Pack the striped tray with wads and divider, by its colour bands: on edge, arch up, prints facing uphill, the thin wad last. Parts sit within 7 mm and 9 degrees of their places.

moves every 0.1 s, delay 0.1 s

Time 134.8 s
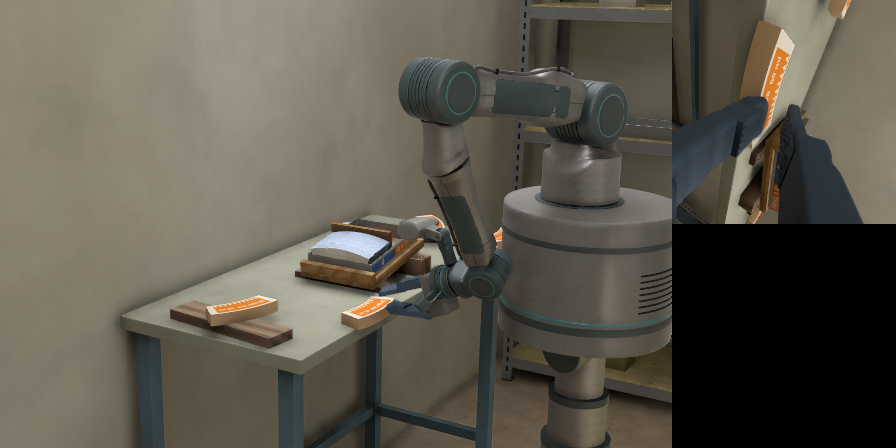C515 R525664729429537560468407519017e543552667

R498501503500500500539
R496502505
R495503506
R494503506499499500500
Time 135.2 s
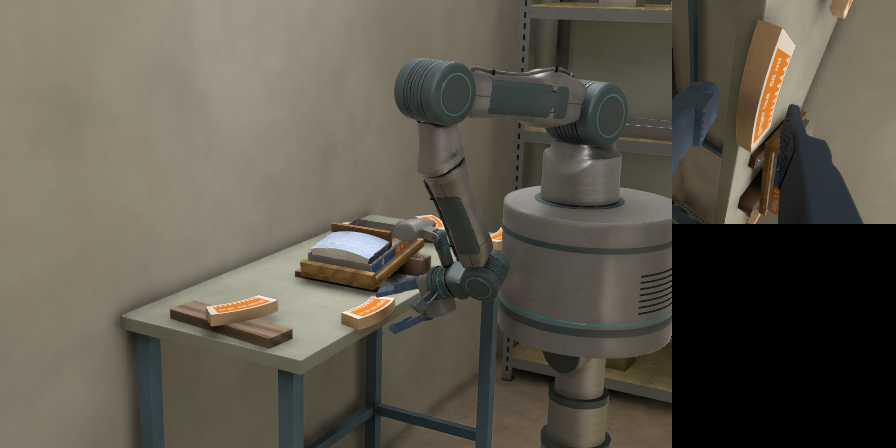C515 R523665730429537560468407519059e541553669

R494503506
R494503506
R493504507
R492504507
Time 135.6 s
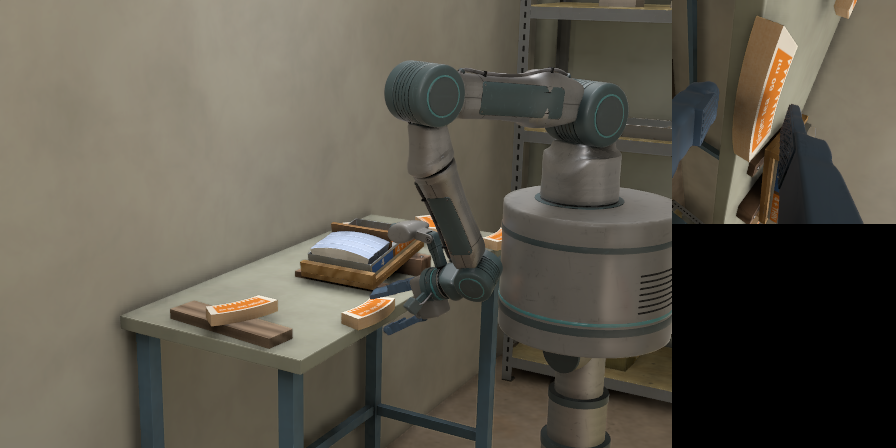C515 R520667733429538559468407520059e537554674

R493503507
R495502505
R497500503
R500499501
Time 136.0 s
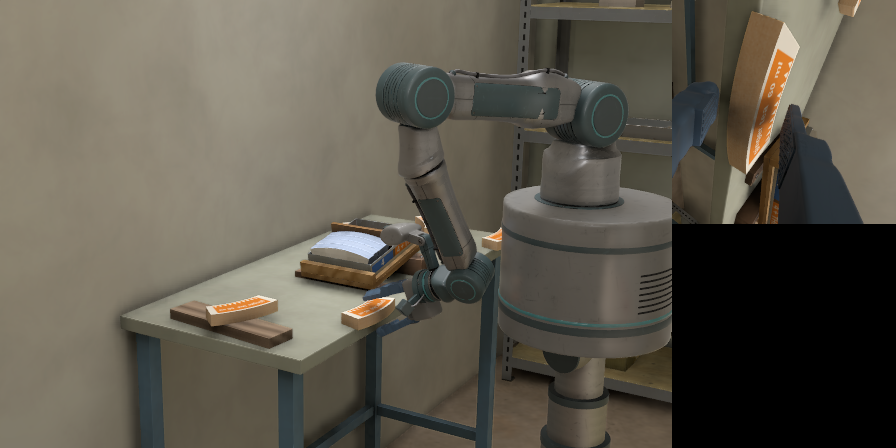C515 R517669735429538559468407520059e534556679

hold
hold
R501499500501500501460
R501499500501500501460
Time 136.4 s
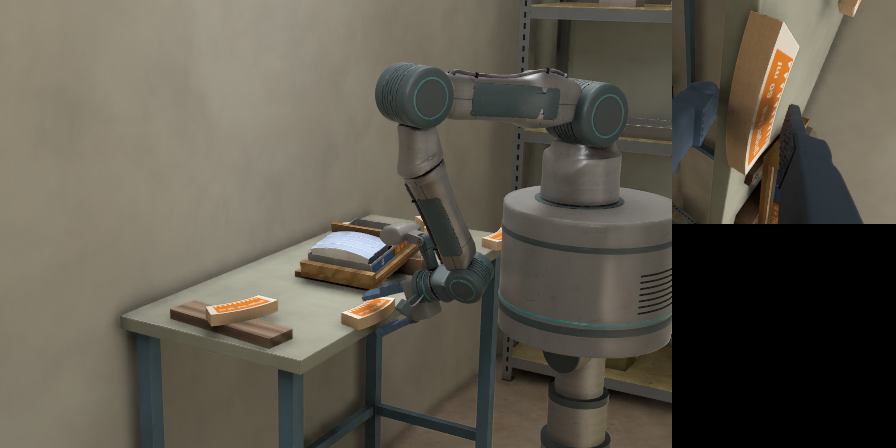C515 R517668735429537559468407520059e533556679

R501499500500500500460
R501499500499500500460
R501499500500500500473
R502499500
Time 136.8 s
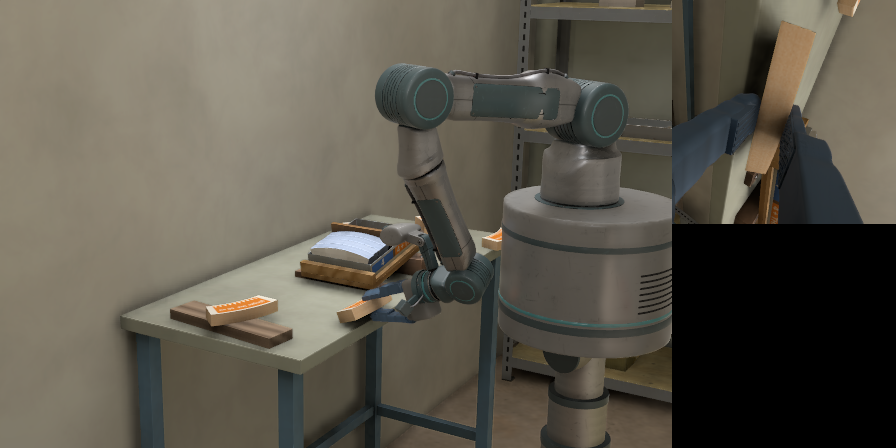C515 R516668735428537559468407519023e533556679

hold
R502494501
R501487501499500500500
R501474507495504499500
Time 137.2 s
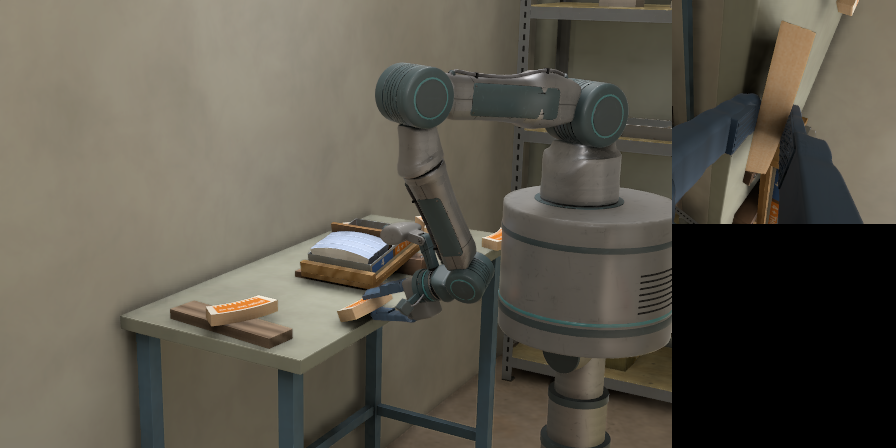C515 R517667735429537559468407519023e534556679

R502462516490508498500
R503456529482515499500
R504458542473522500500
R505462552467527501500
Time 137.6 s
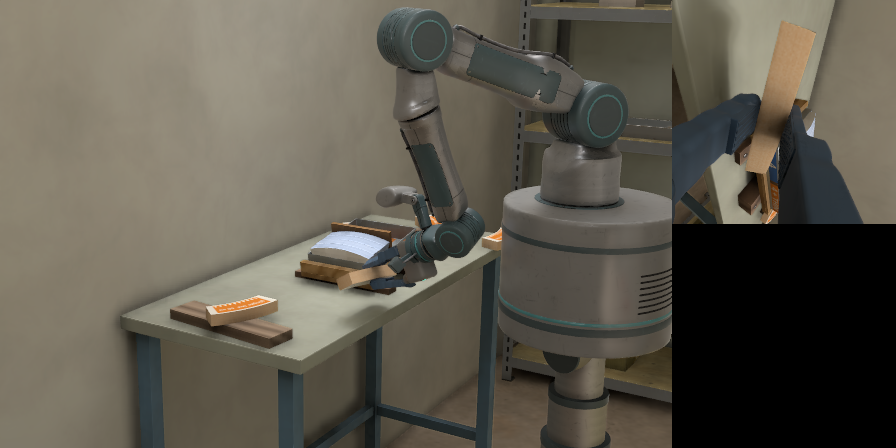C515 R517652744439551561471414542023e534533691

R505466557464530503500
R504471558463531505500
R504475556463530505500
R504478556463529503500
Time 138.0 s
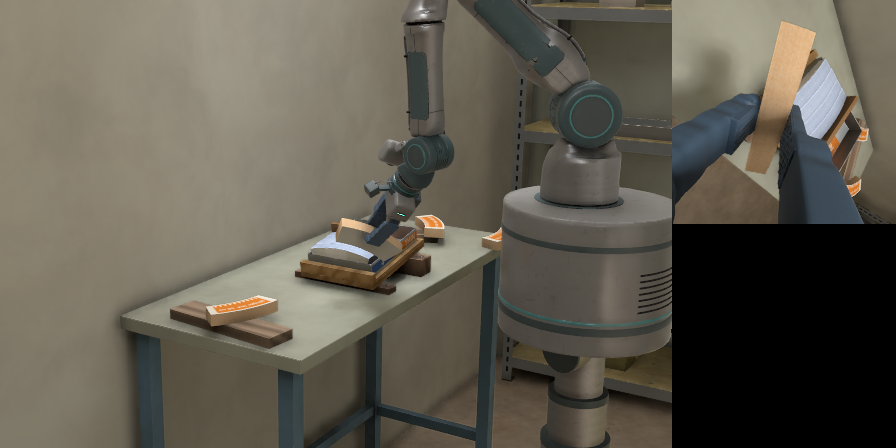C515 R518640767461579547504450587023e549497732

R504481557463526499500
R504484558463523496500
R504488558463519493500
R506493557464514491500
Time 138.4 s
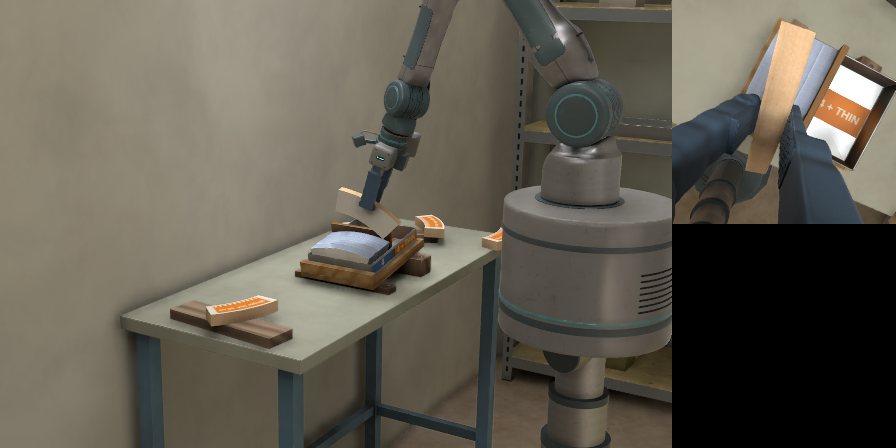C515 R518632791474596510538500593023e571485758

R508502551470507487500
R507509542477502486500
R505511528486500487500
R503509516492499491500
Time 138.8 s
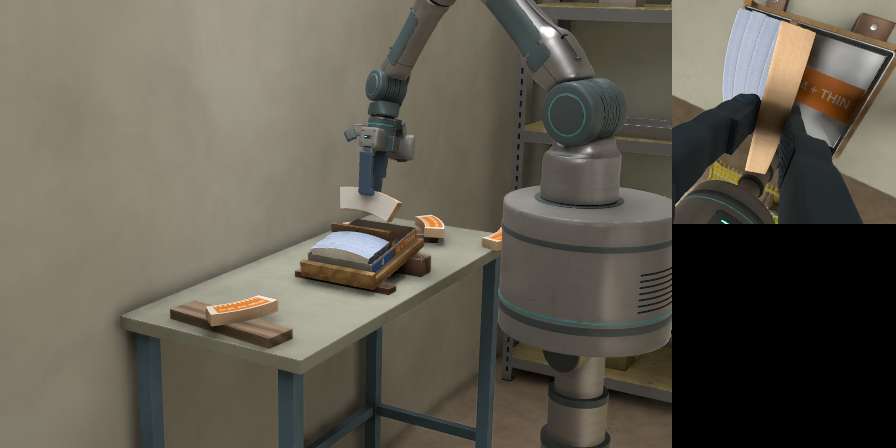C515 R521634812491596472549528582023e571498782

R502504506
hold
hold
hold
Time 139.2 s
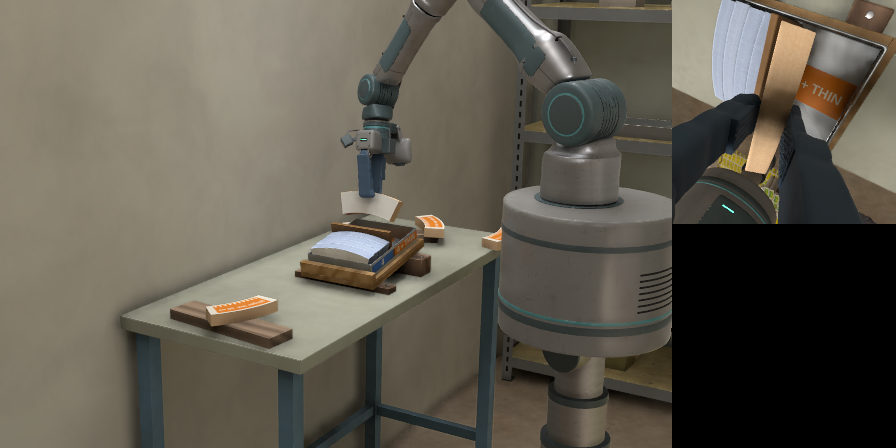C515 R521636815497595468550529581023e568504788

hold
hold
R500498498
R499498498
hold
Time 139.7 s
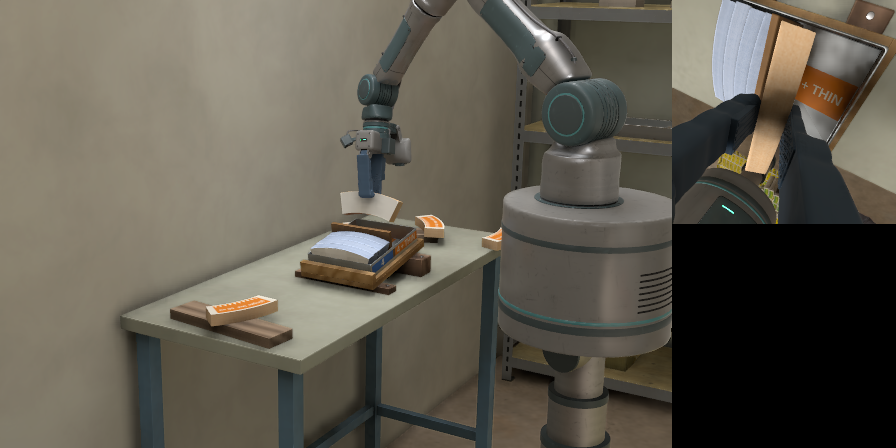C515 R521636815496595468550529582023e568504788

hold
R501499499
hold
R501501499
R500505499500500499500
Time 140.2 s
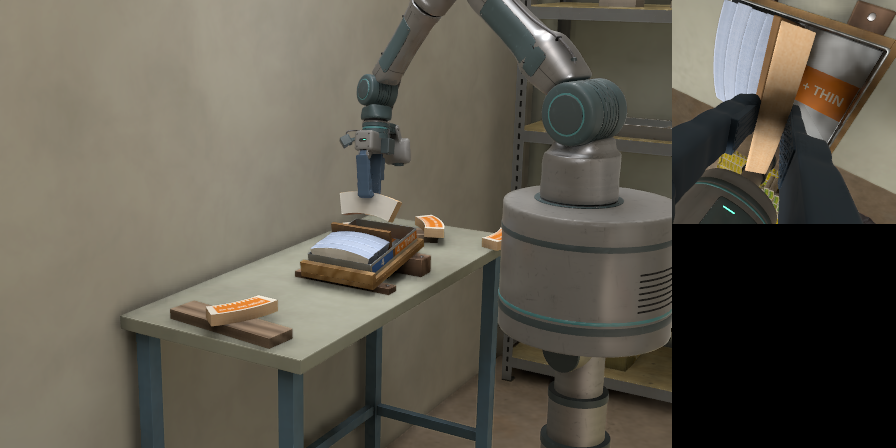C515 R521636815496595468550529582023e567504788

R500512499501500499500
R500520500502500499500
R500525501502500499500
R501527501502500499500
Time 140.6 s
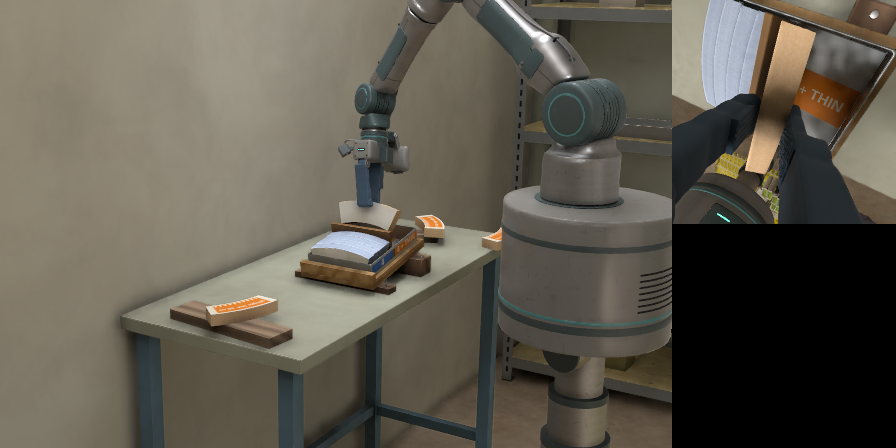C515 R520643815498595470550527582023e565507789

R501525501
R502520500
R501514500
R501508500
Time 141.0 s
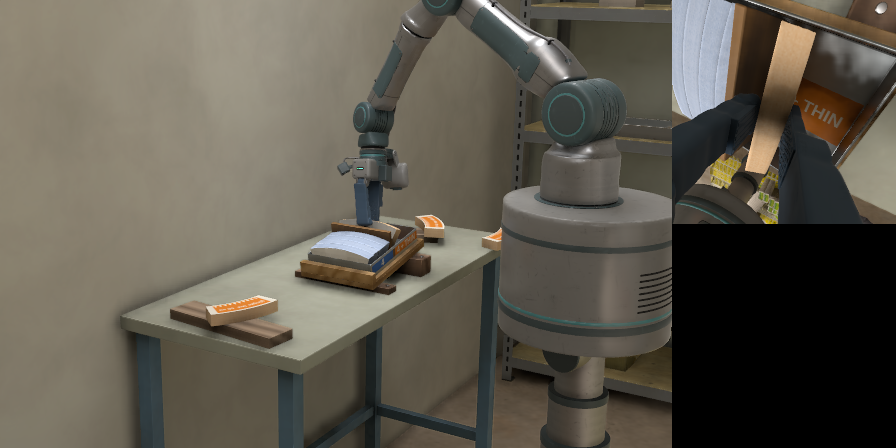C515 R520654815499596471551526582023e561514792

R501503500
R501500500
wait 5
R501498499
hold
hold
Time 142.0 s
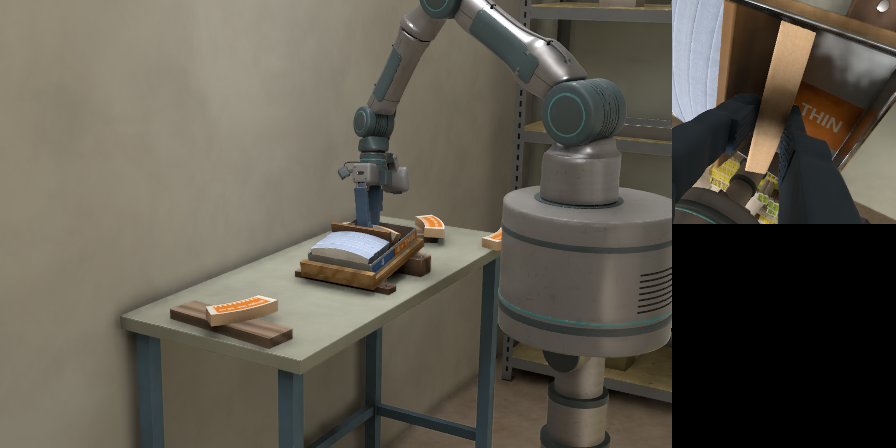C515 R520655815499596471551526582023e561516793

hold
R501498500500500500510
R501498500500500500505
hold
R501499499
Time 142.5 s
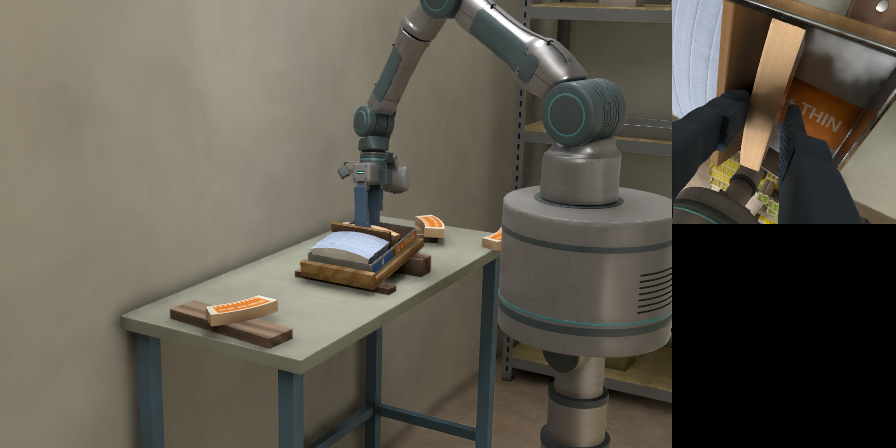C515 R521655816499596471551526582033e561516793

hold
hold
R501495499
R501489498
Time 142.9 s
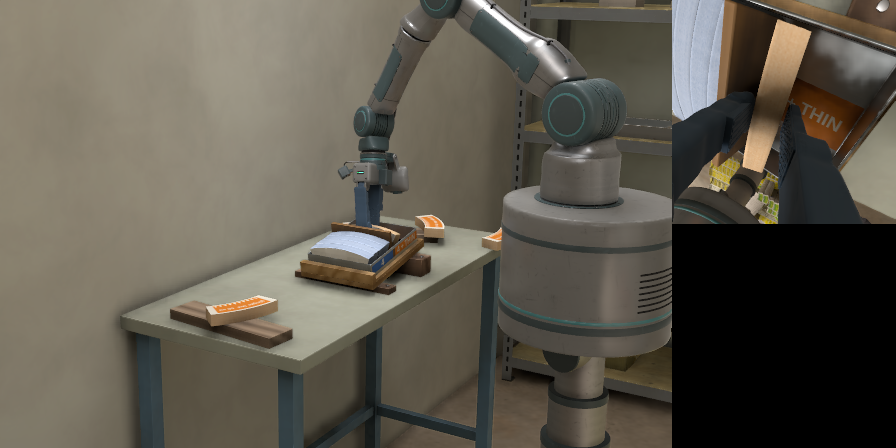C515 R521655815499596471551526582028e561516793

R500483497
R498481495
R497479494
R497477493
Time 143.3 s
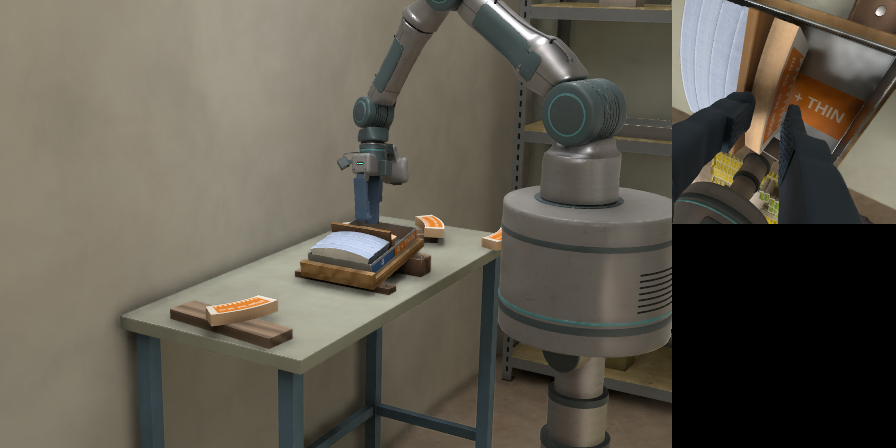C515 R520649814499596471551525582028e562512791

R501479496501499500500
R508487501503496500500
R519490507506491500500
R532488513511484499500
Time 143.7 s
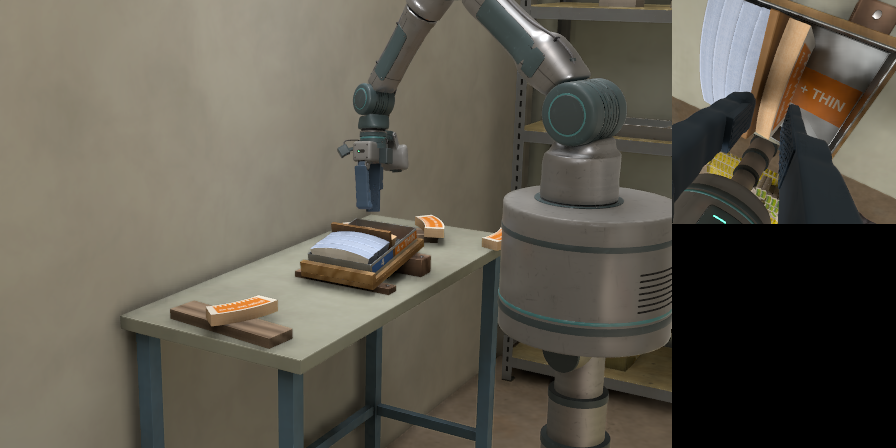C515 R521642814500597474547523585028e565506787

R544489519515478499500
R554496524518472500500
R560503529519467500500
R561507531518465501500
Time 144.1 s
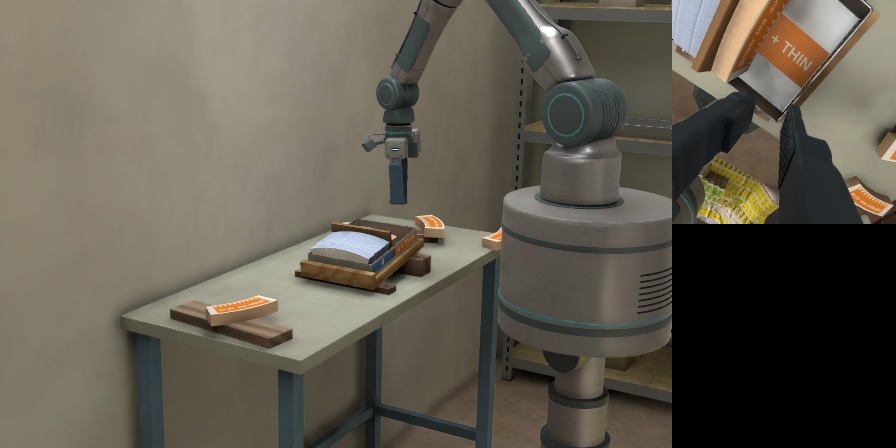C515 R540639823504600497514502599028e573497784

R559510532518473506500
R557512533518489514500
R556513534518498519500
R556514535518498521500
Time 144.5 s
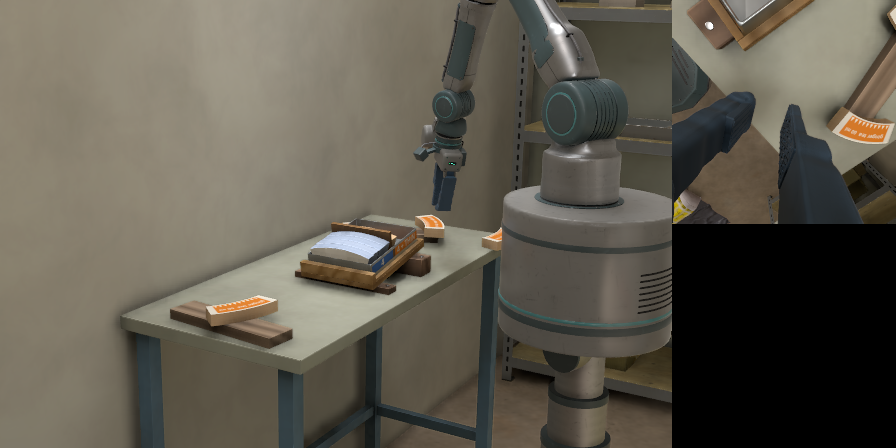C515 R564644836489597523487476596028e587493788

R555515539519489519500
R554517538522478515500
R553519538526472513500
R552521537529472514500
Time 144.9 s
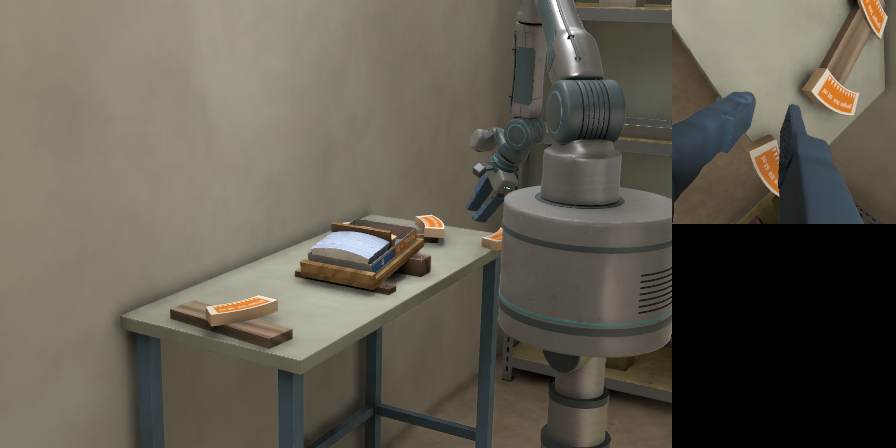C515 R586651853457580542477446581028e611503807

R551523537530474514500
R550524538532477512500
R543521532529481509500
R531516523522487505500
